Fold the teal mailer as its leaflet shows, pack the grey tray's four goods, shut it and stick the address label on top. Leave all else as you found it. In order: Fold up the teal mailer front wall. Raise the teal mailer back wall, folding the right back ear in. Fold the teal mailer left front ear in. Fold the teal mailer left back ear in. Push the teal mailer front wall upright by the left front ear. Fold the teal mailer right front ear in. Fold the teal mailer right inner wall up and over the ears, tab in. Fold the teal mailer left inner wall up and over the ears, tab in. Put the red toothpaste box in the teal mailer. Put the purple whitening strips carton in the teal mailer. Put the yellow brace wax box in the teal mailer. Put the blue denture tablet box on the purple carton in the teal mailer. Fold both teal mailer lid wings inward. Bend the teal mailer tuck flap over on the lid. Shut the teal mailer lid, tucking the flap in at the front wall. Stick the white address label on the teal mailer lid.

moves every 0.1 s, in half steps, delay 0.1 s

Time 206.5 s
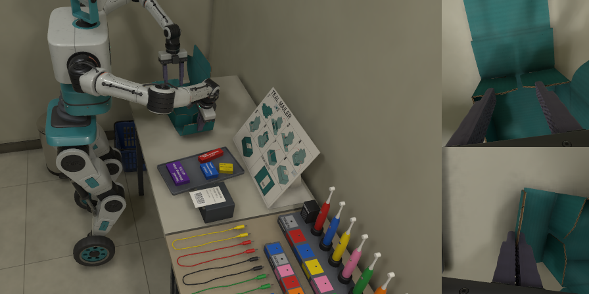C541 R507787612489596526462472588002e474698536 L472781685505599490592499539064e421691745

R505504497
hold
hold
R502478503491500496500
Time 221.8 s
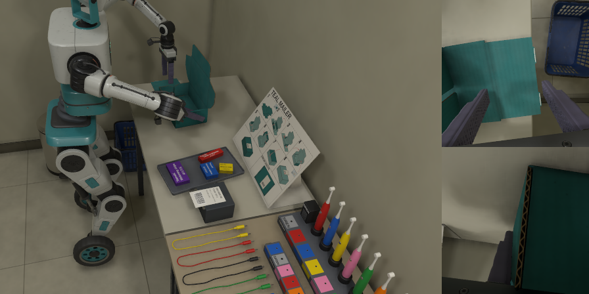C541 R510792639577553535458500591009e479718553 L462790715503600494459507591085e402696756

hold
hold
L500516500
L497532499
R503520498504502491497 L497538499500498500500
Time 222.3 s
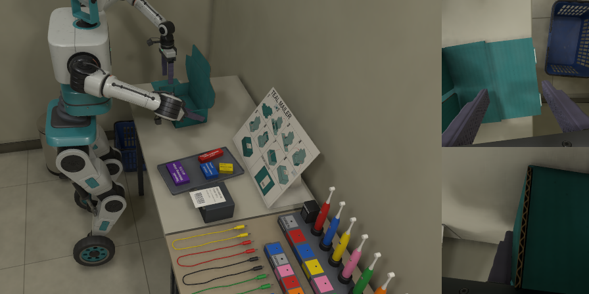C541 R510792639577553535458500591009e479718553 L462793714503600494459507591085e402697756

R503520498504502491497 L500534496
R503520498504502491497 L504522488
R503520498504502491497 L509506480e521494492
R503520498504504491497 L509486485496500498500
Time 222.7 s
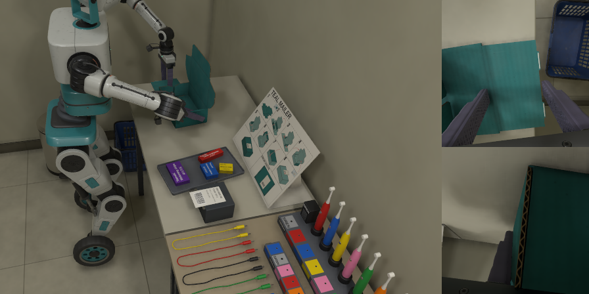C541 R510792639577553535458500591009e479718554 L462798713503600494458506591086e405698755

R503520498504502491497 L509468488490500495500
R502520499505502490497 L509454485483500492500
R502520496504502491497 L514448477478500490500
L516448469478500490500
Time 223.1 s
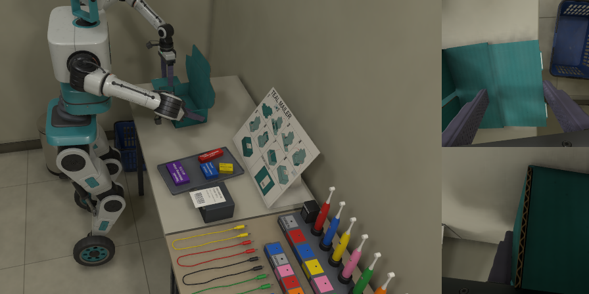C541 R510792639577553535459500591009e478718554 L462791712506599488458514590087e399696758

L515450467480500491500
L505466490484502493500
R502520499 L492484521491500496476
R502520499504502491497 L483514541
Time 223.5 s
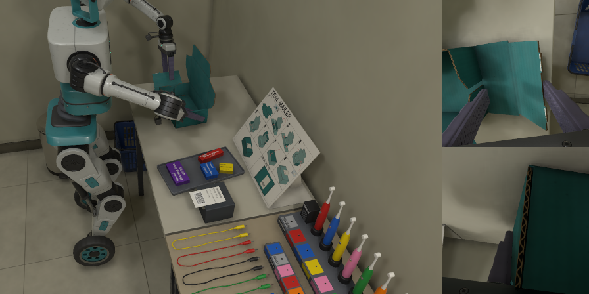C541 R510792639577553535459500591009e478718554 L464782709511597476460526588085e392697760

R502520499504502491497 L481540545497500499475
R502520499505502490497 L486562535
R502520499505502490497 L494566518
L505542490e518502496
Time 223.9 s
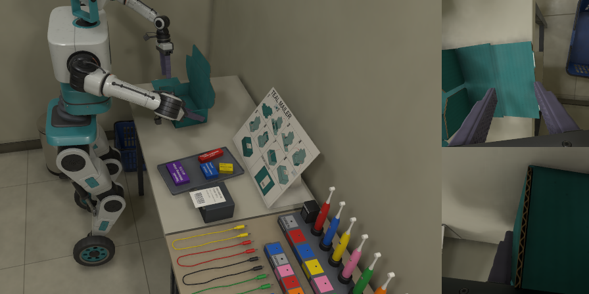C541 R510792639577553535459500591009e478718553 L460792717511596475460528587060e388701761

L515508472
L516478469
L517458463499500498460
L521454454496500498460
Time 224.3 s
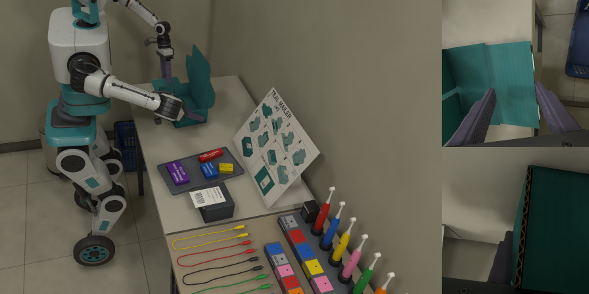C541 R510792639577553535459500591009e478718553 L461792714511597477459525588063e392699760

R502520499 L523462453494500499460
L514482473497500499460
R502520499 L505500492497500499460
L501510502497500499460
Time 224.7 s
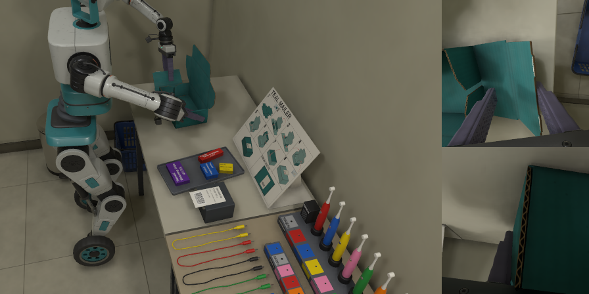C541 R510792638577553535459500591009e478718553 L464786707511596476460527588060e395697759

L501512502
hold
L502504499500500500460
L502502499500500500465
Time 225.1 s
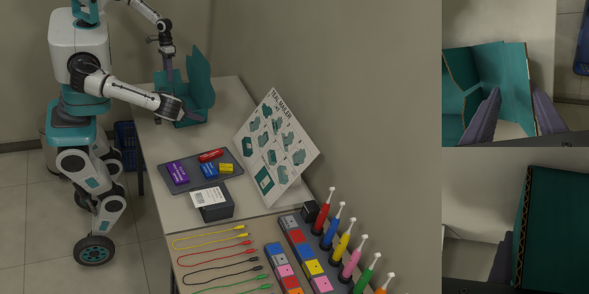C541 R510792639577553535459500591009e478718553 L464787708512596475460528587024e394698759

hold
hold
hold
R504520495503502489497 L504478500510500505500
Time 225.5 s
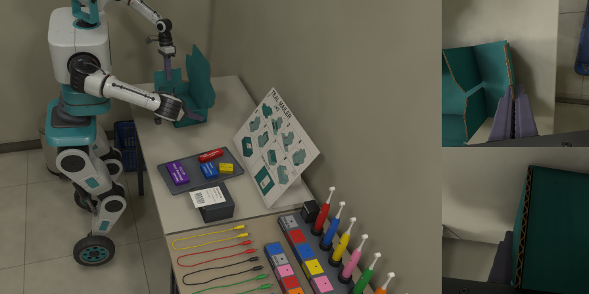C541 R510792639577553536458499591009e478718553 L464787707512596474460529587002e394698759

R504520495503502489497 L508454490520500509500
L512446481521500511500e553454476
L515450474520500509500e559454470
L516456469517500508500
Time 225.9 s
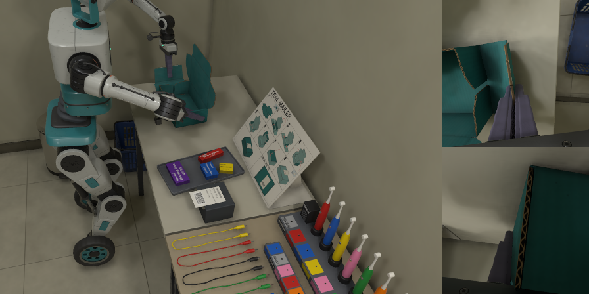C541 R510792639576553537458498591009e478718552 L466778703507599485459516590002e405690754

L520458464514500508500
L521466458511500507500
R501520494497504488500 L524474455510500505500
L524480452507500503500
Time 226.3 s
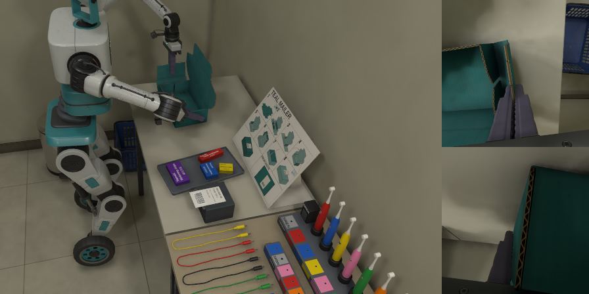C541 R510792639576553537458497591010e478718552 L470771695502600497458504591002e418684746

L524488455504500502520
L519494462501500502500
R502522496 L511492476497500499500
L495474515488500496500
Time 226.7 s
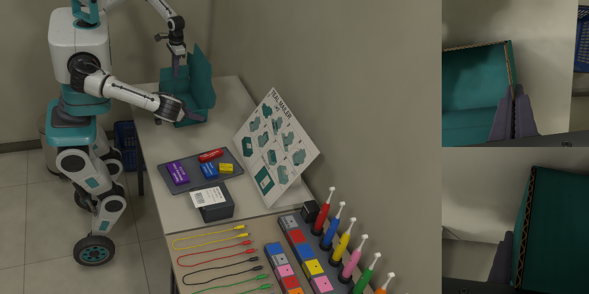C541 R510792639577553536459497591010e478718553 L474768686500600501458500591019e425682739

L479458553480500491496e412500567
L471462575477500486500e383512577
L469480583479498485485e373530572
L471502586481498484500e370544560
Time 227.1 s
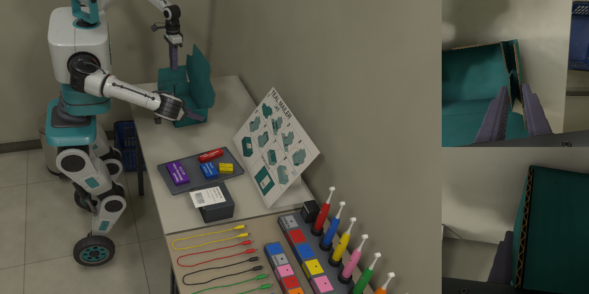C541 R510792639577553535459500591009e479718554 L469760698509599486459516590022e402685755

L475520589482498483478
R503520493504502491497 L479538584484496482500
R503520493504502491497 L483554579486496481500
R503520493504500491497 L489566573486494478500
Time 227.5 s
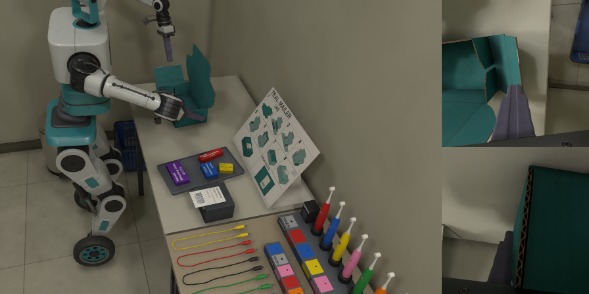C541 R510792639577553535459500591009e479719554 L464766716523594473460534585000e377697762

R503520493504500491497 L498574560485492476500
R503520493503500489497 L514578534485492476500
R503520493504500491497 L528576504485492476500
R503520493504500491497 L544560468489492479500
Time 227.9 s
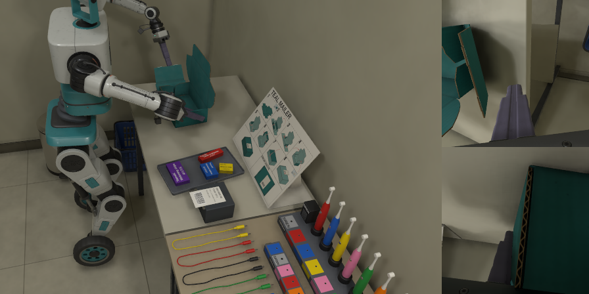C541 R510792639577553535459500591009e478719554 L465782727540584464464551578000e367704762

R503520493 L554538438494492483510
L553508427496494490509e559494503
L544482428497498495525e557486500
L537456439
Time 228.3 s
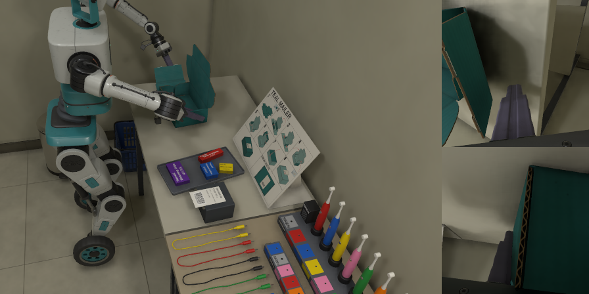C541 R510792639577553535459499591009e478718554 L475788714551577462466558574010e378703762

L528444450500498500540
L524438452500498500540
L525442449497500499540
L528464447497502499521
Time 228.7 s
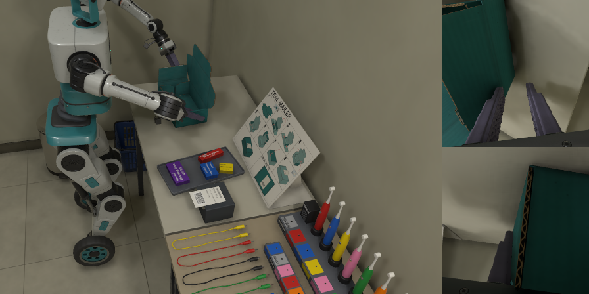C541 R510792639577553535459499591009e478718554 L481775702552577462466559573048e384699761

L529488444500500500523e555482489
L527514445507500503500e572480483
L524530452516500507500
L517536466524498509500
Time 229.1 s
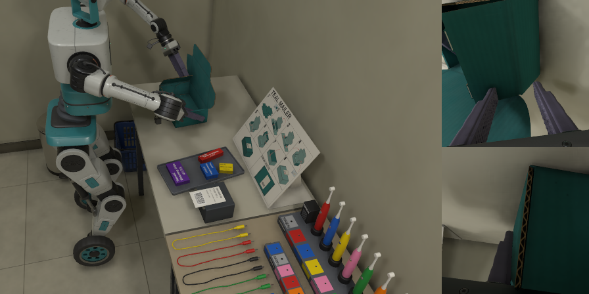C541 R510792639577553535460499591009e478718554 L486774691550579465465556575070e399695757

L509534480531496509493
L505530490536496506500
L504532495538496505480e574488456
L501536502536494501500e569494455
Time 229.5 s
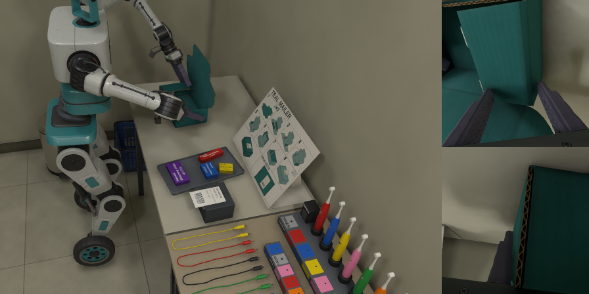C541 R510792639577553534460500592009e478718554 L488781687547587487461534585064e415693749

L501538497533496496485
L500538500531496490500
L499534498527498483490
L498532504525498480490
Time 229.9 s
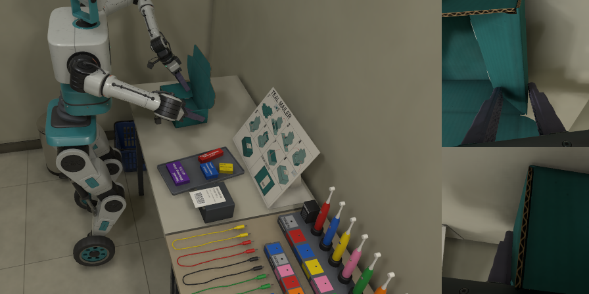C541 R510792638578553534460500592009e478719554 L487786689552584514458512590035e427696740

L497526502524500478478
L497518507524500478500
L498516504521500477500e520558476
L496520509519498474500e512572481
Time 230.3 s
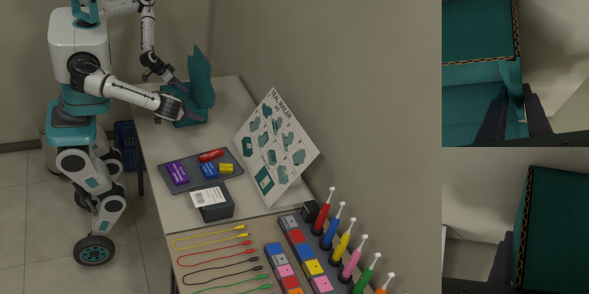C541 R510792638578553533461500592009e478719554 L487788690567568528459502591023e433705734

L494522513516496473490e502580487
L494522513512496485490e497558492
L496522512507496500490
L496522512504494507490
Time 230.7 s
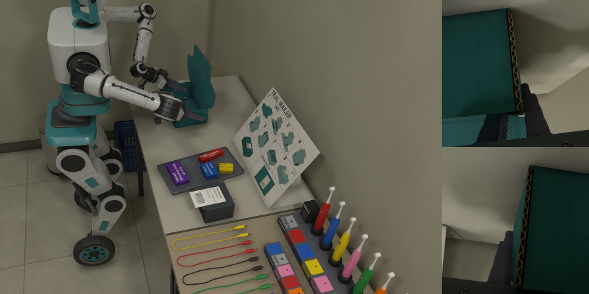C541 R510792638578553534461500592009e478719554 L486788691579551533460503592019e433715733

L497522511503494508490
hold
hold
hold
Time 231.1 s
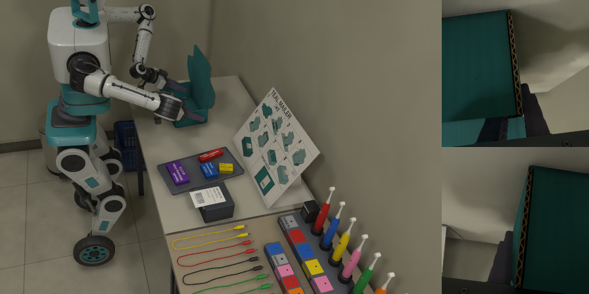C541 R510792638578553534461500592009e478719554 L486788691579551533460503592018e433715733

hold
hold
hold
L497508511
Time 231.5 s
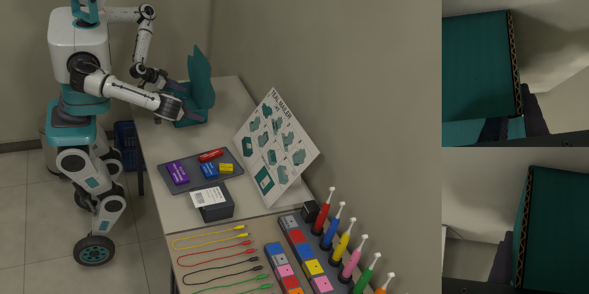C541 R510792638578553534461500592009e478719554 L486788691579551533460503592018e433715733

L497496511
L499494510
L501500509503498505492
R500520500503500489500 L503502508503498505493
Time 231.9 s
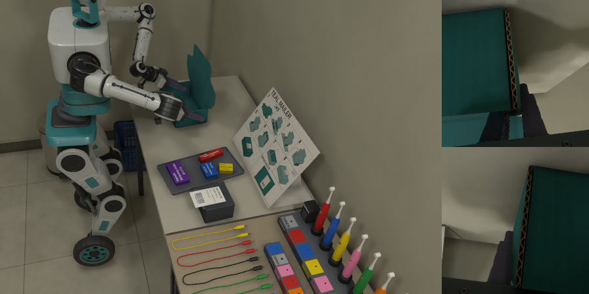C541 R510792639577553535460499591009e478718553 L486787691578553534459502591015e433714734

L503504508502498503493
L503504508504498502493
L503504505502498503494
L504502502501498502495
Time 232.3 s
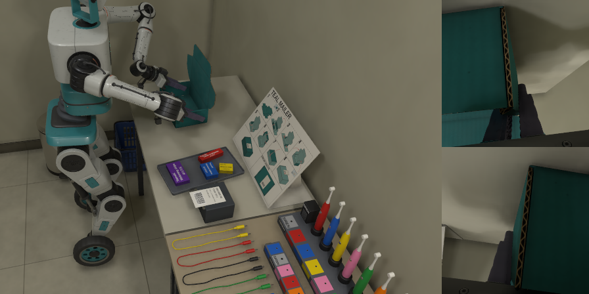C541 R510792639577553534460500592009e478718553 L485787692577553534459500591009e432714734

L504502502501496502495
L504502502501496502495
hold
hold
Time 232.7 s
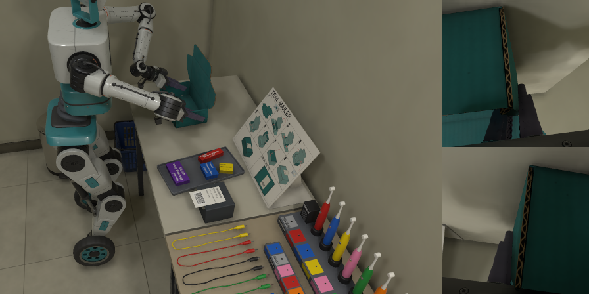C541 R510792639577553534460499591009e478718553 L485787692577553535459500591009e433714734

L508516505498500501500
L513528506498502501500
L510524505
R498520501
